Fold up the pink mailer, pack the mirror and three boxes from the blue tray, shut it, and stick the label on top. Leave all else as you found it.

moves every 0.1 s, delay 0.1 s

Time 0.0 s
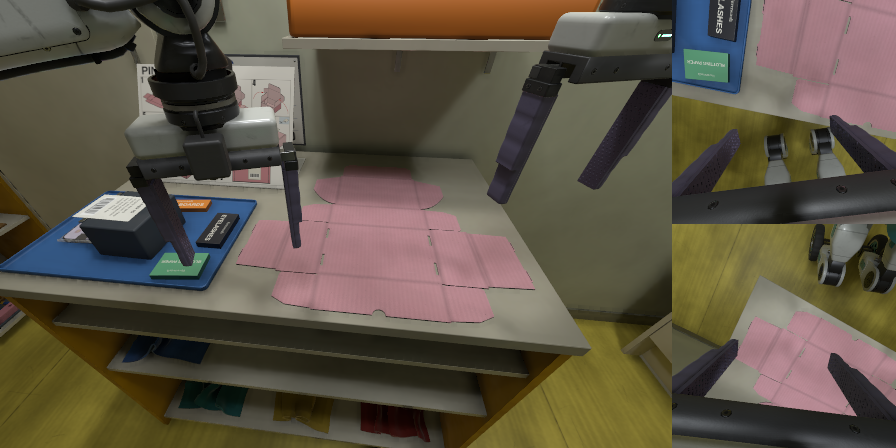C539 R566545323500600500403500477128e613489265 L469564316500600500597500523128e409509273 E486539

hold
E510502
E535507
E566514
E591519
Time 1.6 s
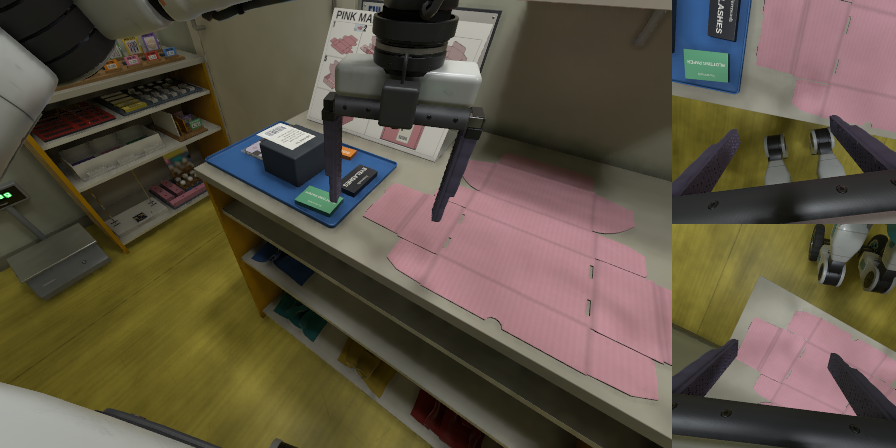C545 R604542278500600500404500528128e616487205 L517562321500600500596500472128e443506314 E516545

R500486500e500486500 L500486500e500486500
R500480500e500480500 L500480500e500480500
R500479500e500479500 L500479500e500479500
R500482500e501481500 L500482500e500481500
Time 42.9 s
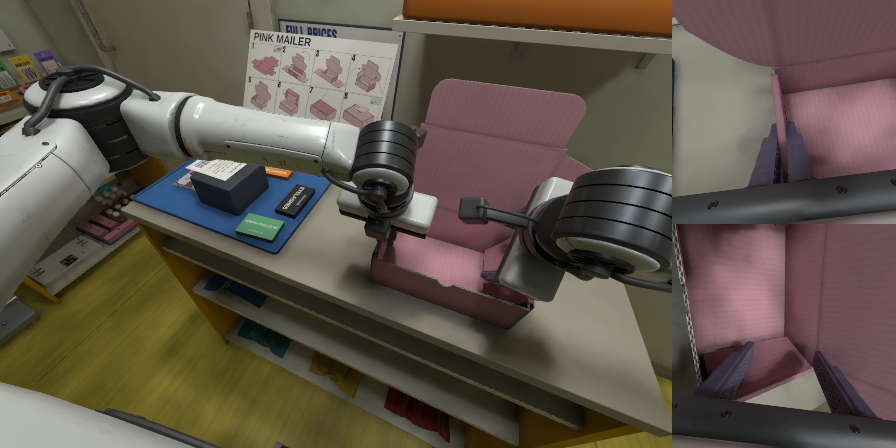C545 R570587321528579554547439564084e617551253 L525597338518590540591500459009e438531320 E516545

R514499494497498494500e507487494 L492501504
R515499494496498493500e506490495 L486501507
R516501494e503494496 L484501508
R514502495
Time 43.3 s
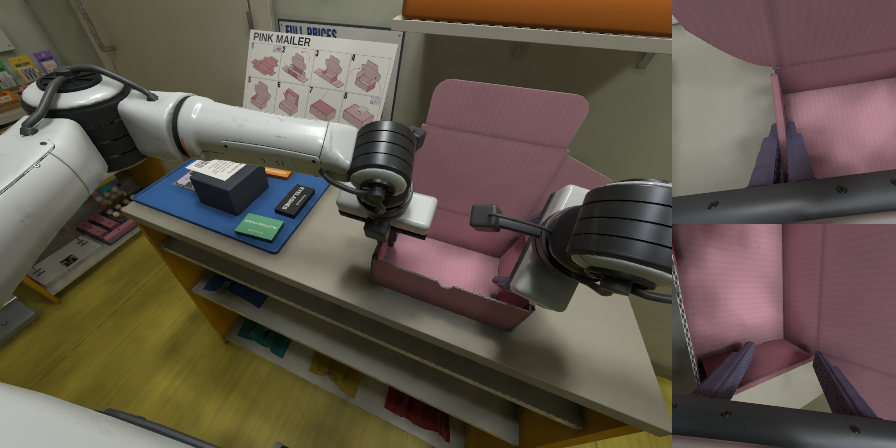C545 R573587319531578554546438564085e620546251 L525597337519590540591499458009e437531320 E516545

hold
L488501508
R513504496
R513512496
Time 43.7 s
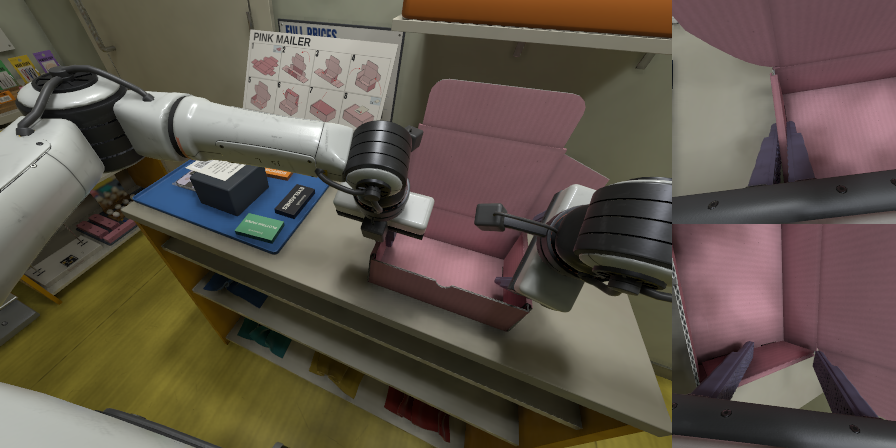C545 R574587318530579554547439564085e620546250 L524597337520590540591499458009e437531320 E516545

R513521496
R514526495
R514527495
R514524495
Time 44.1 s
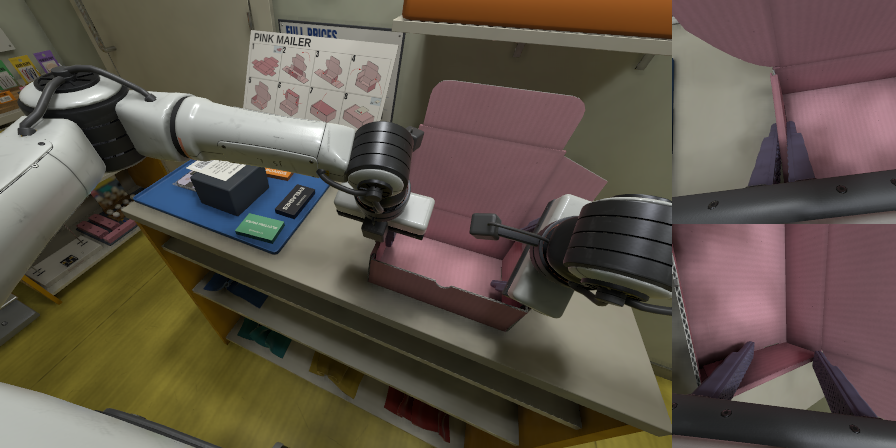C545 R574590319530578555546437563084e621548250 L524597338519590540591499458009e437531320 E516545

R513523495 L490501507
R508522497 L495501505
R503522499 L500501503500500500540
R502521500 L501501502500500500540
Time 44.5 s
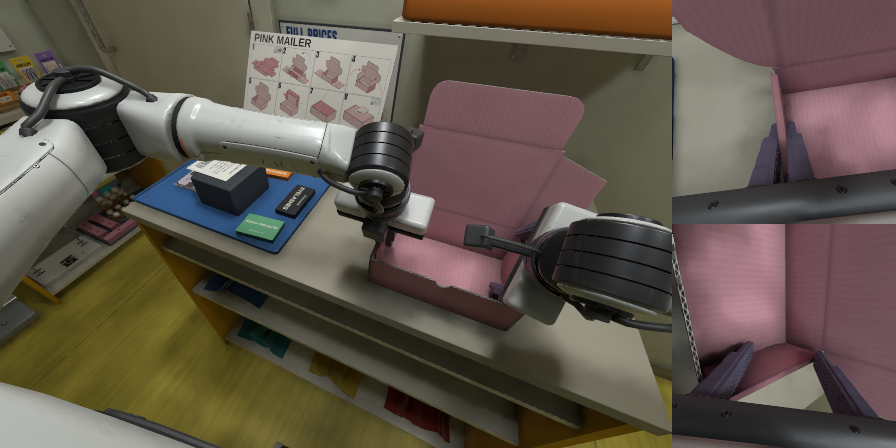C545 R574591319532575558544434561086e620549251 L524598338519590540591500458009e438531320 E516545

L501501502499500500540
L501501502499500500540
L501502502500500500540
L501501502500500500533
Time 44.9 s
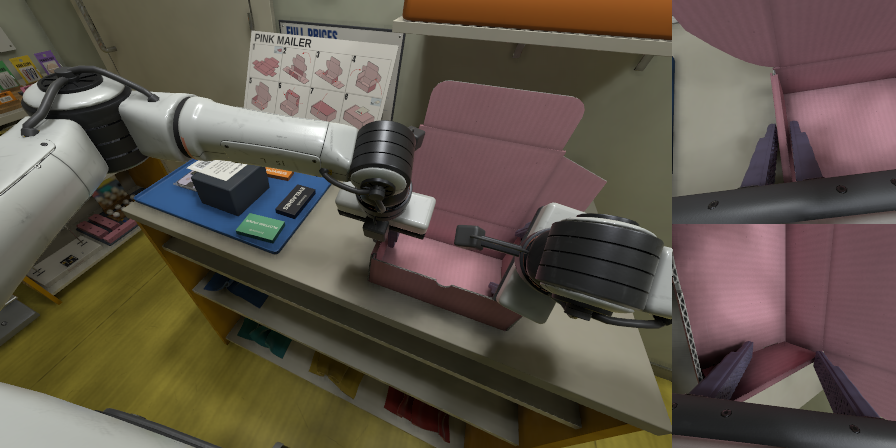C545 R574591320536574556543433560087e619549253 L524597338518590540591500459030e438531320 E516545

R502520499
hold
hold
hold
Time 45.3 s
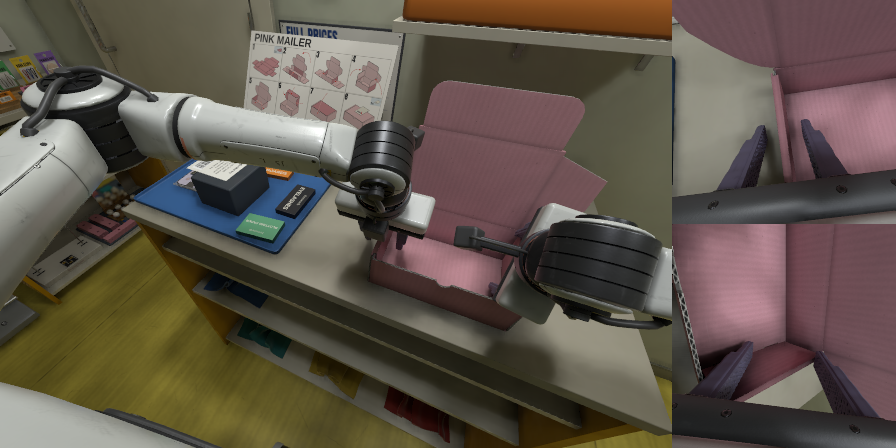C545 R574591320536574557543433560087e619549253 L524597338518590540591500459059e438531320 E516545

L502500502501502501522
L502490501507512506500
R502519499492499503500 L502479500514522512500
R502517499494498508500 L504479502517527516500
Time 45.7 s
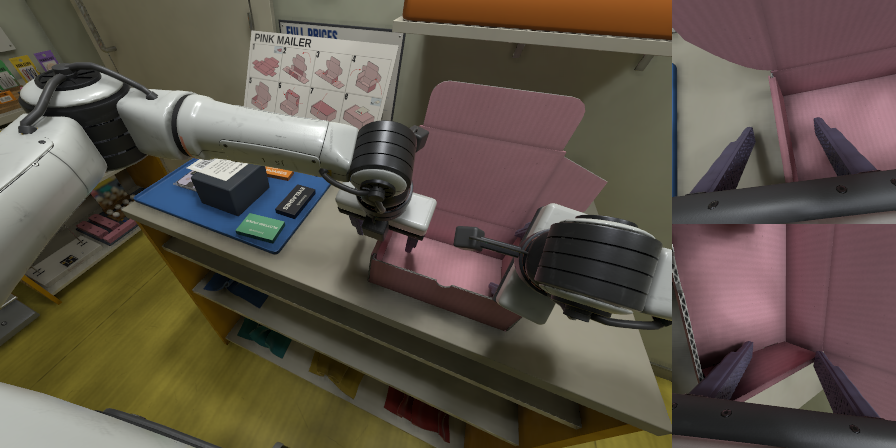C545 R574591319536574557543433560087e619549253 L524597338518589541589502455085e438529320 E516545

R501513499497497513500 L505485505516528518500
R501510499498497516500 L507490504513528519500
R500507500499498515500 L508494503511528521500
R501507500498499510500 L509498502510528522500
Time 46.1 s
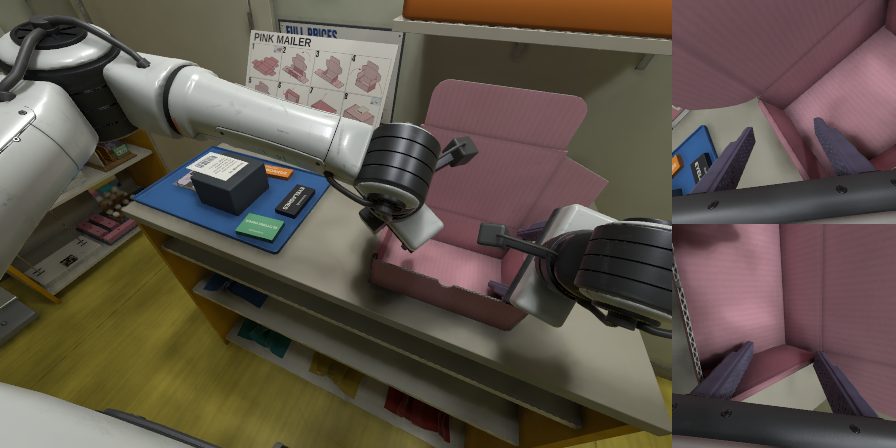C545 R574591319525576561550436559086e624549245 L526587339518581556554539426085e442520319 E516545

L510501501508528521500
L508504500506529518500
L506505500505527515500
R502509498494502499500 L499504502503518511500
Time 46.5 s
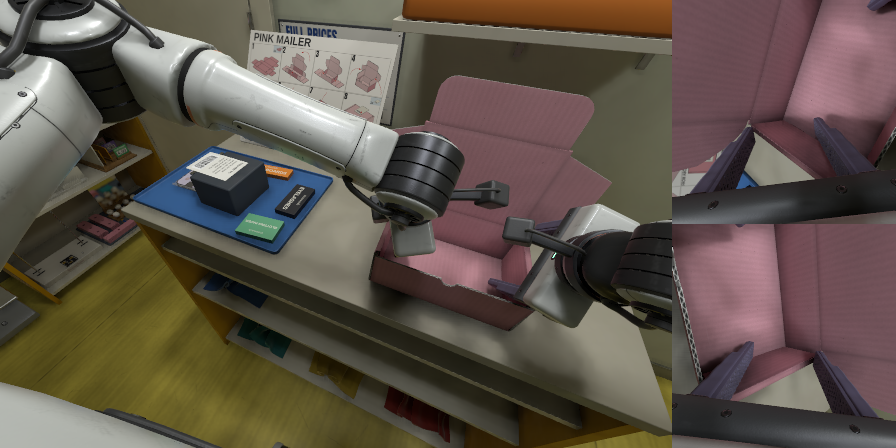C545 R574590319519576562554439558085e626549240 L530587339518579559504559419085e447515317 E516545

R505508497493503496500 L491501504502508508500
R510508495493504494500 L487500507502503506500
R515507493494504494500 L486500508502501506500
R514507493494503496500 L486500508502499505500
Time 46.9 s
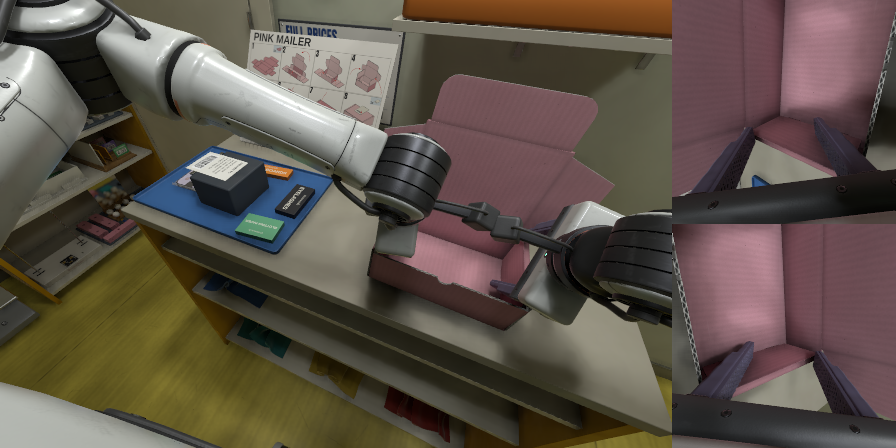C545 R574590319525577559552438559085e624549245 L529587339520579558482562423085e445513316 E516545

hold
R512507494
L488503507
L489511507502499506500
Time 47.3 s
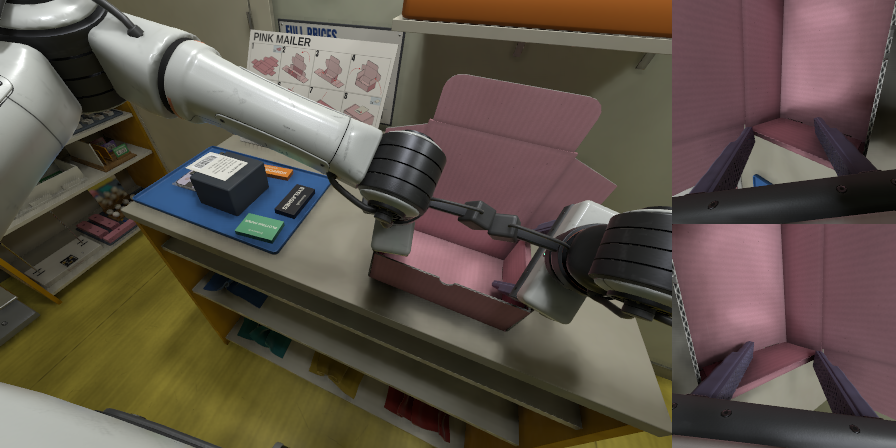C545 R575590318526578558553439559085e623549245 L528587339520579558481561423085e444513316 E516545

L489519507
L489522508
L488523508
L488523508
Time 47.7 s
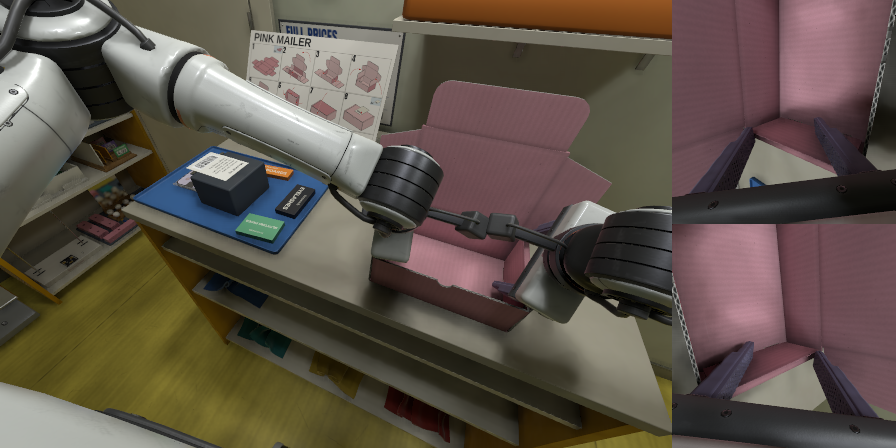C545 R575591318527578557553439558085e623549246 L528590339520579558481562424085e446515317 E516545

R510506496 L488522507
R505507498496499497500 L493521505
R500507500 L498521503
R499507500 L499521502
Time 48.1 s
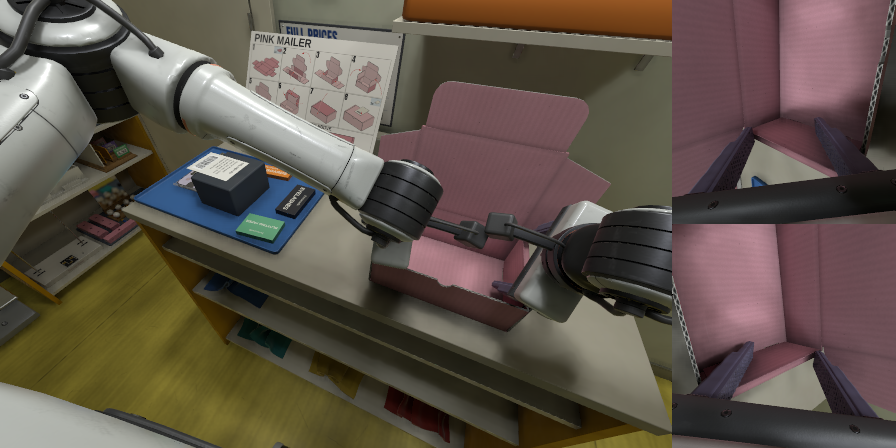C545 R576591319528577557554438558085e623549247 L529591340520576562481565426087e447515318 E516545

R500506500496498499500
R500506500
hold
hold
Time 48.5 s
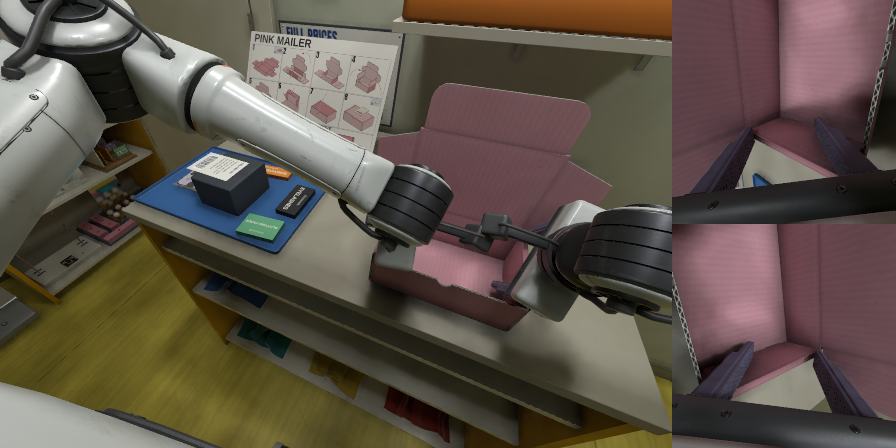C545 R575591319529577556553438558085e622549248 L529591340518575563481566427086e449515317 E516545

R494489501499495503505 L498507501490498492504
R488471500500492507465 L498493500486494481500
R490457497500493507500 L495474498485489478500
R496456490498493505500 L492459497486484478519
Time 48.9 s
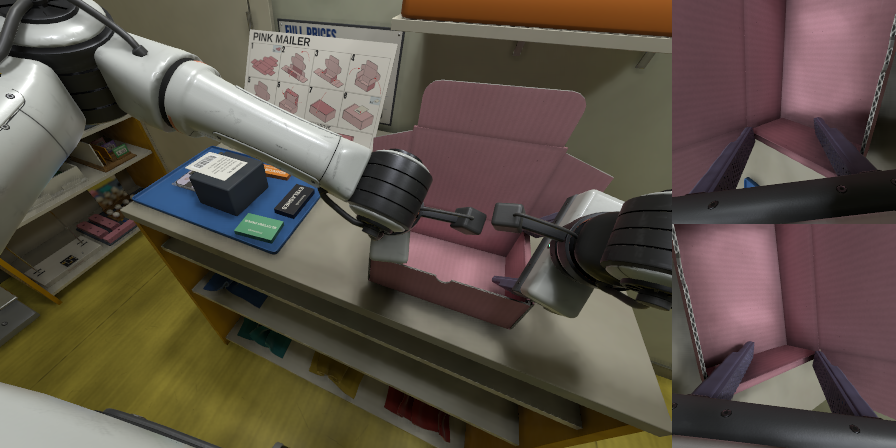C545 R572585318522579558553441561084e623546245 L528590339526578557493561421089e440516317 E516545

R505470475493490504500 L485463500486477479500
R512487461488487504500 L478475505485471480500
R516494454486485504500 L473486508484467481500
R517495451485484504500 L469495511484465482500
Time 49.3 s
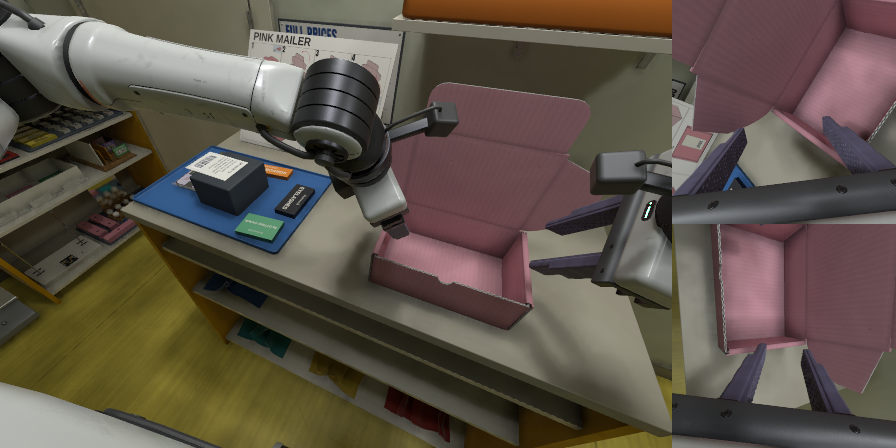C545 R574571308508585552547451573050e629539235 L521574339534579551538538416108e425515315 E516545

R517495451484484505500 L467499513484464483500
R517496454485486504500 L467500513484464483500
R511498471491491502500 L467500513484464483500e475505491
R503500490496497501500 L466499513484463483500
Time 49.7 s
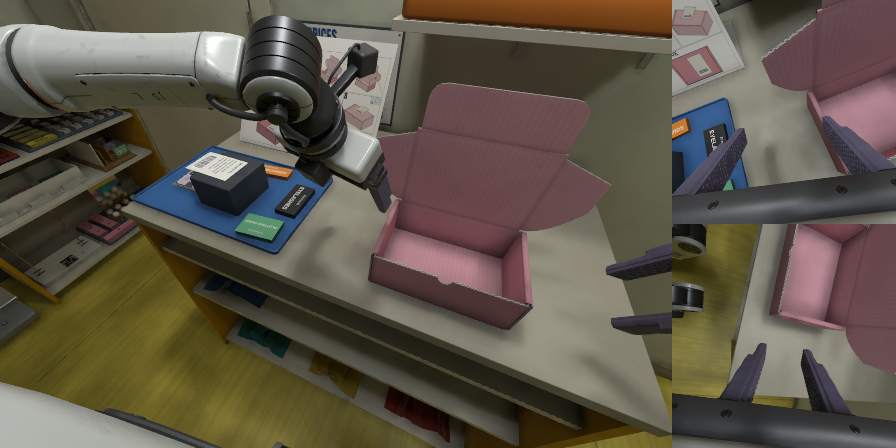C545 R581569287492594533530471591050e633537215 L507573345529583547584502445108e413520313 E516545

R500502499 L462499515484463484500
L459498517485463485500
L455497518487462485500
L451497520488461486500
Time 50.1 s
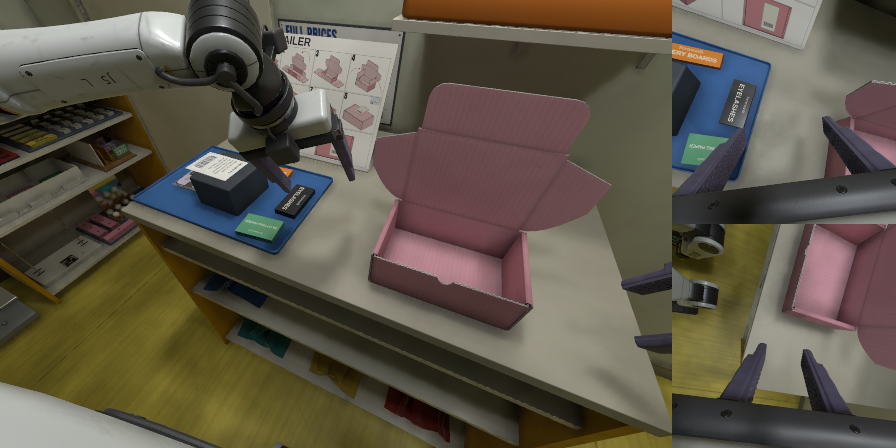C545 R582568284490595529528474593050e633536213 L493572350526587542596474494108e401523308 E516545

L449497521488461487500
L448497522487461487500
L448497522488461487500e484501486
L448497522488461488500
